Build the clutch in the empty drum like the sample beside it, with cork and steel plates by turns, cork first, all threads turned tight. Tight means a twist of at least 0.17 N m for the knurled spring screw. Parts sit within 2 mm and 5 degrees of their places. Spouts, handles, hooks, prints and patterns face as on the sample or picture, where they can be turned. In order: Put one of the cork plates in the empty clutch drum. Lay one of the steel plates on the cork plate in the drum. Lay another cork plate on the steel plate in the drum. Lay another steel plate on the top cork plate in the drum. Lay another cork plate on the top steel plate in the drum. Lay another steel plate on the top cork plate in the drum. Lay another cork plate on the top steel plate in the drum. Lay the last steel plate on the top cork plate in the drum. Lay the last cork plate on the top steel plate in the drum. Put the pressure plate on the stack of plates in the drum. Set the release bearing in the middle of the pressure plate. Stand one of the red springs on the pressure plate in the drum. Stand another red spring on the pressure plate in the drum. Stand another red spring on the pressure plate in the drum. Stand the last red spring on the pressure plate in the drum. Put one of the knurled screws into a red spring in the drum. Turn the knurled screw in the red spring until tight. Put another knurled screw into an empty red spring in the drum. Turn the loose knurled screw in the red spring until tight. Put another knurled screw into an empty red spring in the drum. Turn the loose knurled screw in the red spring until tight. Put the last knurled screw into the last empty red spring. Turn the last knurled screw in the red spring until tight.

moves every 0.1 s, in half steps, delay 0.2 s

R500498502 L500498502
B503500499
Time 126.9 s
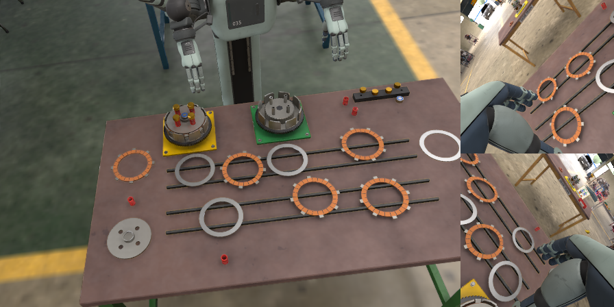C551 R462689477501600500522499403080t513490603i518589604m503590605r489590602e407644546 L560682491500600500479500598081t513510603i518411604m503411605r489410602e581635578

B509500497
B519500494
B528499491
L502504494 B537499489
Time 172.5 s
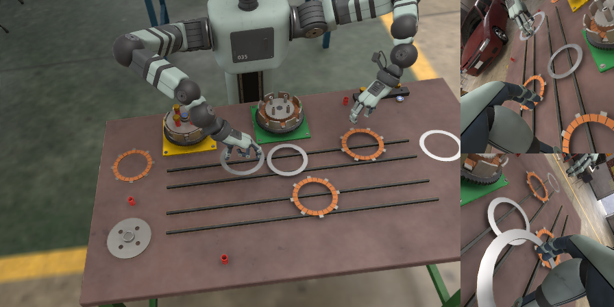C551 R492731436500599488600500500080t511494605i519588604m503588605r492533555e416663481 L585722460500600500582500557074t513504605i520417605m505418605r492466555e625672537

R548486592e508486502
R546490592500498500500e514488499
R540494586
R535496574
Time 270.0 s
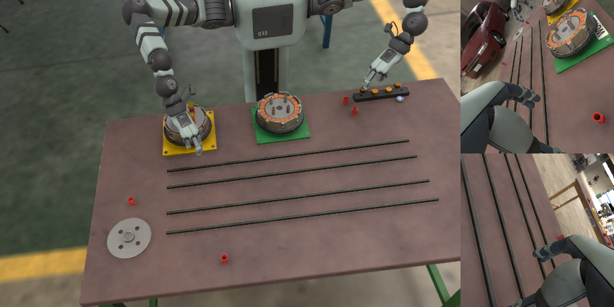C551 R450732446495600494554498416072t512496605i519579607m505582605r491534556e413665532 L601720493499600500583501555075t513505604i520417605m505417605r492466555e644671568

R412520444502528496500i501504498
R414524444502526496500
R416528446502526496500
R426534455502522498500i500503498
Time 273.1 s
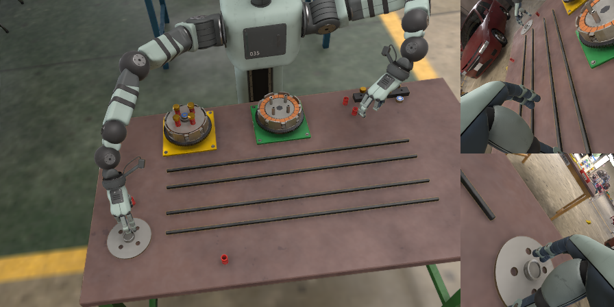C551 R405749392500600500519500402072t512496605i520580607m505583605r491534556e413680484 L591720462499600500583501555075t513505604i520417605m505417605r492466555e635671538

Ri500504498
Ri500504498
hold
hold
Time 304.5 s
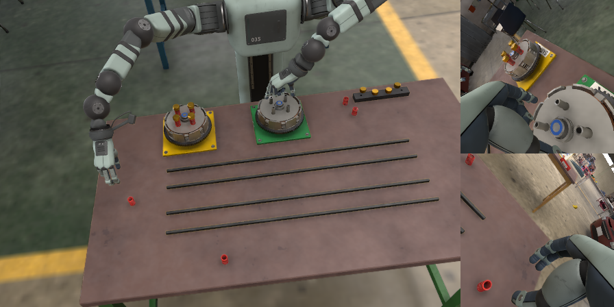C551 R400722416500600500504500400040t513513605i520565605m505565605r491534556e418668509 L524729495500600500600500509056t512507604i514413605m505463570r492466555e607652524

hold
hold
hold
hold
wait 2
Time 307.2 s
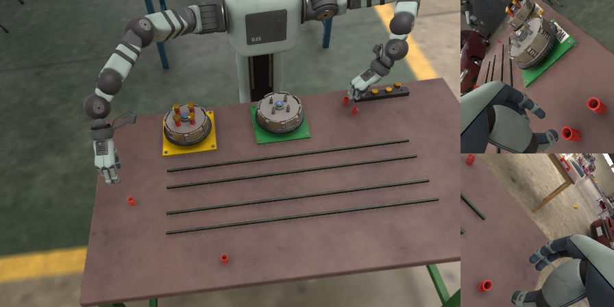C551 R400722416500600499504499400040t513513605i520565605m505565605r491534556e418668509 L593744498500600500594500534015t513480604i513442605m506463562r491466555e641681565

L502506502
hold
hold
hold
hold
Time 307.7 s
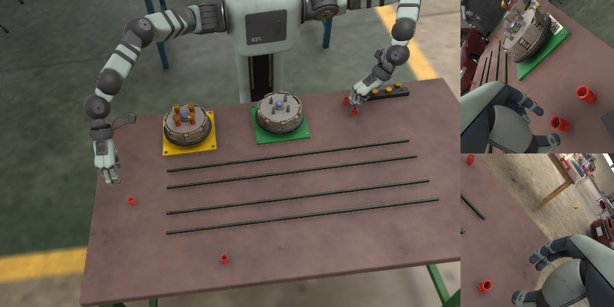C551 R400722416500600499504499400040t513513605i520565605m505565605r491534556e418668509 L594747498500600500594500534018t513482604i513440605m505463562r492466555e641682565

hold
L498498502
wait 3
L492520500
L486538499
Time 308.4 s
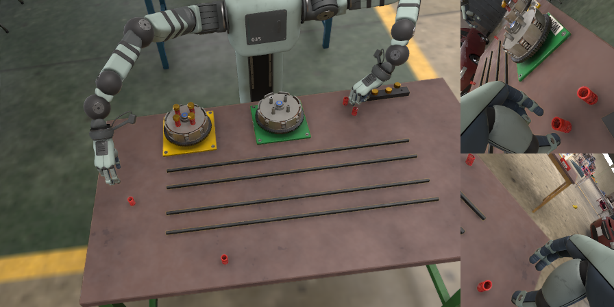C551 R400722416500600499504499400040t513513605i520565605m505565605r491534556e418668509 L593747498500600500594500534018t513482604i513440605m505463562r492466555e641682565

L490540500
L496532500
L500518502
hold
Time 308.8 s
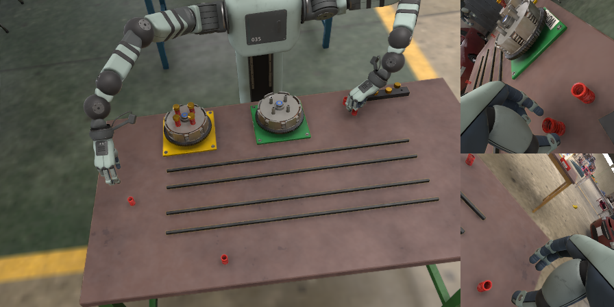C551 R400722416500600500504500400040t513513605i520565605m505565605r491534556e418668509 L591754498500600500594500534018t513482604i513440605m505463562r492466555e641681562

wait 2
Lt500499500i500501500
Lt500496500i500505500
hold
Lt500496500i500505500
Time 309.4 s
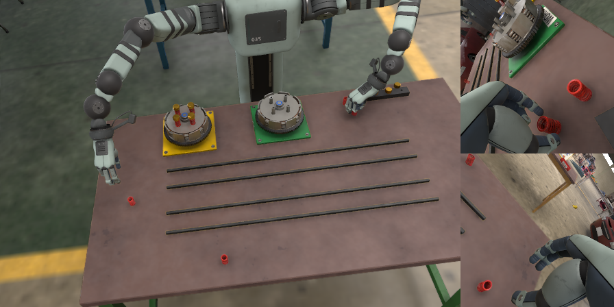C551 R400722416500600499504499400040t513513605i520565605m505565605r491534556e418668509 L591756498500600500594500534018t513482604i513440605m505463562r492466555e641681562

Lt500497500i500505500
Lt500497500i500505500
Lt499497500i500505500
Lt500501500i500501499
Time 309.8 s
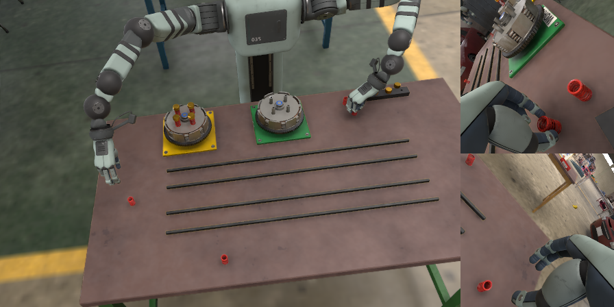C551 R400722416500600499504499400040t513513605i520565605m505565605r491534556e418668509 L591755498500600500594500534011t513478604i513446605m505463562r492466555e641681562

Lt500496499i501505498m500500499r500500499
Lt501490498i501510497m500500497r500500498
Lt502487496i502511496r500500497
Lm500500497
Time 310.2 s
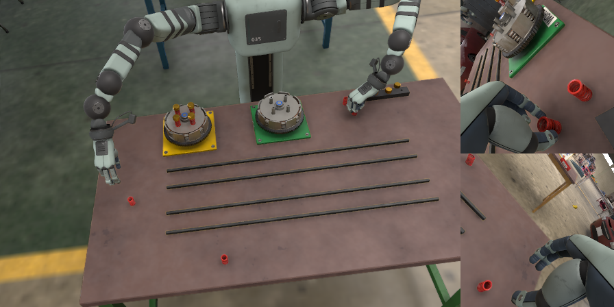C551 R400722416500600499504499400040t513513605i520565605m505565605r491534556e418668509 L591755497500600500594500534009t513478604i513449605m505463562r492466555e641681562

Lt502487496i502511496m500500497r500500498
Lt501488497r500500498
Lm500500497r500500498
L500496502r500500498
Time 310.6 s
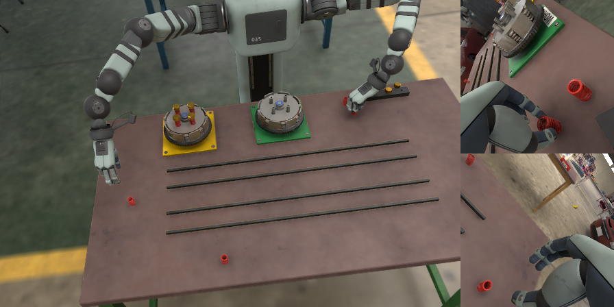C551 R400722416500600500504500400040t513513605i520565605m505565605r491534556e418668509 L591756497500600500594500534006t513475604i514450605m505463558r492466552e641681562

L500480502
L496460502t502488497m500500498r500499498
L480442501500502500500
L462432498502504500500
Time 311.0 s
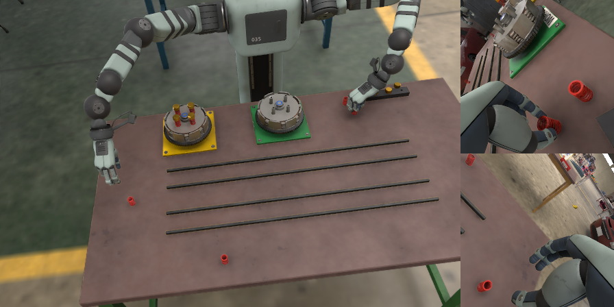C551 R400722416500600500504500400040t513513605i520565605m505565605r491534556e418668509 L591754497500600500594500534006t512475604i514450605m505463556r492466550e641681562

L438430491500506500500m500499498r500499499
L418434488500508502500
L406444488500508502500e470446447
L401452486500510502500e463448438
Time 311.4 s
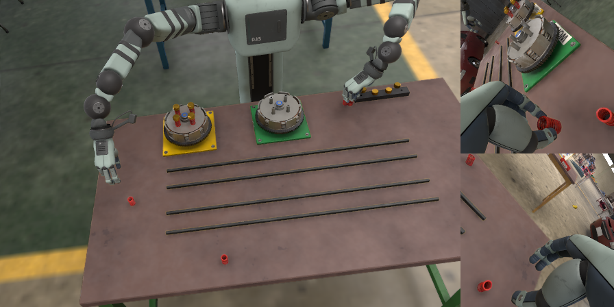C551 R400722416500600499504499400040t513513605i520565605m505565605r491534556e418668509 L583740496500600500595500532007t513475604i514450605m505463554r492465548e639674560

L399460486500510502500
L398466488500510500500
L394472487500510502500
L393478485500512502500
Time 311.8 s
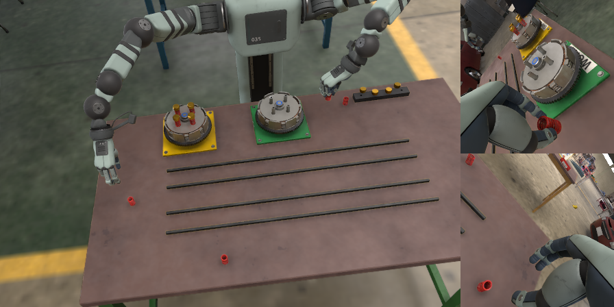C551 R400722416500600500504500400040t513513605i520565605m505565605r491534556e418668509 L562730493500600500597500525007t513475604i514450605m505462553r492465548e630662547

L395482485498512502500
L395488485498510502500
L402496488498510502500e429494437
L416504490500508502500
